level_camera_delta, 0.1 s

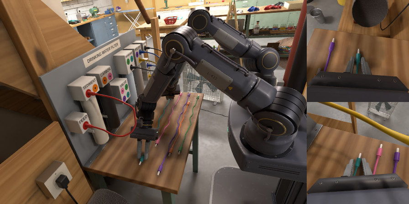R 33 597 1017, -2 82 57, 100 0 4, 25. L -119 597 553, -17 82 -55, -95 0 30, 20. Base. Camera 613, -6 52 85, 99 12 0

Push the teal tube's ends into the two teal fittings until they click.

R500501500500500500475 L499501500500500500480 B500500500
